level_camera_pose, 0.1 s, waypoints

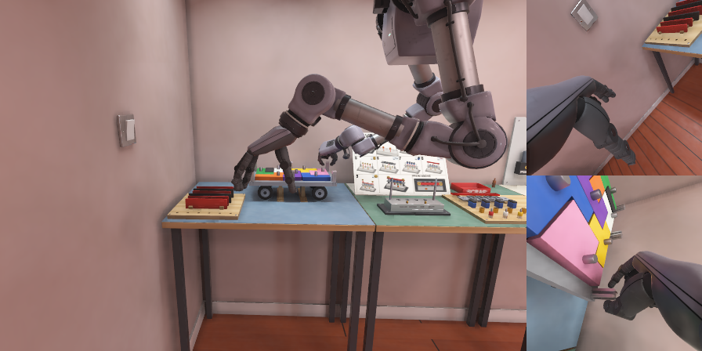R 300 300 1425, 17 76 62, -93 -9 36, 12, tips 15 27 124, 22 66 126, 5 44 73, -11 40 65, -27 38 59. L 7 193 667, -1 100 -9, 95 -2 -30, 96, tips 15 12 123, 26 -105 124, 5 -106 125, -16 -106 122, -40 -102 103. Base. Camera 415, 0 24 97, 100 0 0
R575575606517576562407491536012t500500500i500500500m500500500r500500500l500500500 L502548417499600491595498470096t500500500i500500500m500500500r500500500l500500500 B500500500

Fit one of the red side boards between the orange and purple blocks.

Ri500501500m500499501l500499501
